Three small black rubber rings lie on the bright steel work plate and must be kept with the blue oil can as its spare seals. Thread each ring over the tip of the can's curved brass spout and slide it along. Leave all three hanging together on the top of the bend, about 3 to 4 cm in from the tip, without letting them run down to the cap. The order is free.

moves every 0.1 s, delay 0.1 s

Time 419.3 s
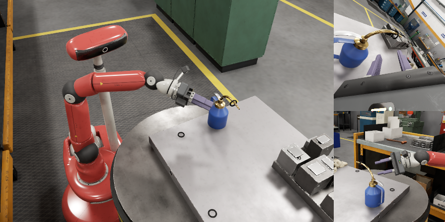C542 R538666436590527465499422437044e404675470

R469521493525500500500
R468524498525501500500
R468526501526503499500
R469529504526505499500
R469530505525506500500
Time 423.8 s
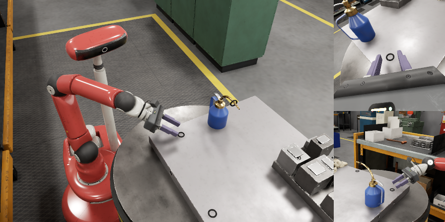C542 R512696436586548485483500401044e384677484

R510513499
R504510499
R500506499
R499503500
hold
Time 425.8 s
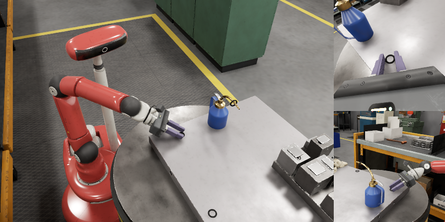C542 R515700435586548485483500401027e386677482

hold
hold
hold
hold
hold
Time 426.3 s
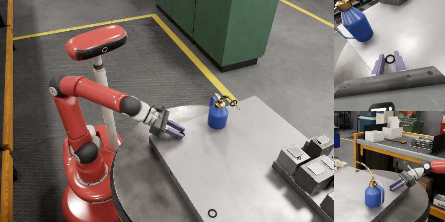C542 R515700435586548485483500401027e386677482

hold
hold
hold
hold
hold
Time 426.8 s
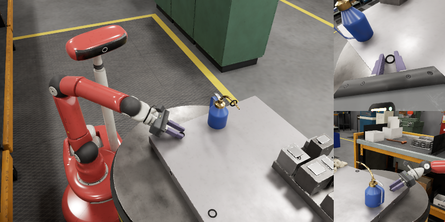C542 R515700435586548485483500401027e386677482

hold
hold
hold
hold
hold
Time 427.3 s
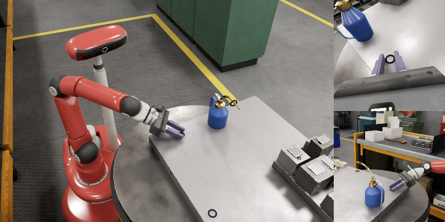C542 R515700435586548485483500401027e386677482

hold
hold
hold
hold
hold
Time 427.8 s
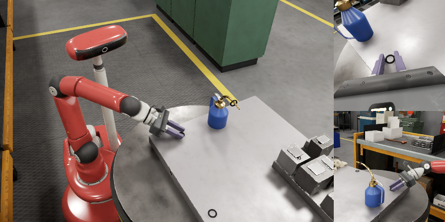C542 R515700435586548485483500401027e386677482

hold
R497494500
R497485500498499500500
R503477498491495501500
R510475494484492502500
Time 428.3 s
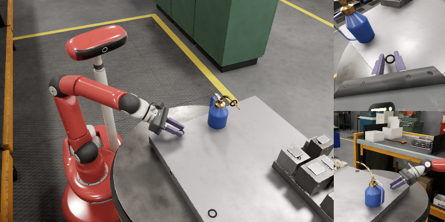C542 R515696435586548485484497401027e386677483

R516478492480489502500
R519482491477488501500
R521484491476488501500
R521484491476489501500
R523483490476489501500
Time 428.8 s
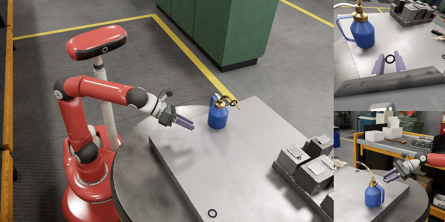C542 R525685431588545484505458410027e393675475

R524480489476489501500
R527476488476489500500
R529473488476489499500
R527474489476490499500
R523476491476490499500
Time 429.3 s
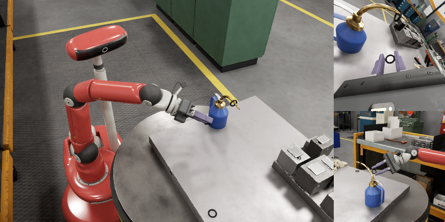C542 R540672425591539483522423440027e406675465

R519477492476491499500
R517479493475491499500
R518480494475492499500
R519481495475492499500
R523485499477493500500
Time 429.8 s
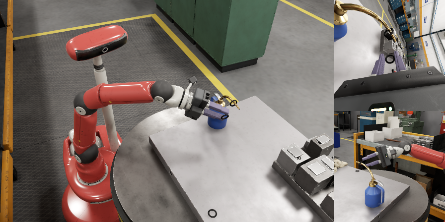C542 R551660421594530483528405485027e418678456

R527489502480495500500
R524496506489497499500
R516502508496499499500
R507502506
R501501502
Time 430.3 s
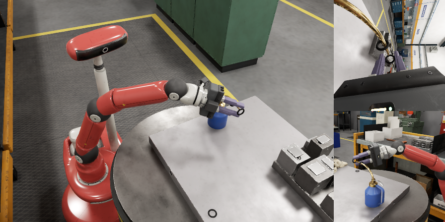C542 R563657423595526483528404510027e431683451

hold
hold
hold
hold
R498500501
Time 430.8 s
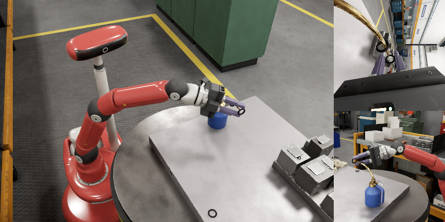C542 R563657423595526483528404510027e432683452

R497500502
hold
hold
hold
hold
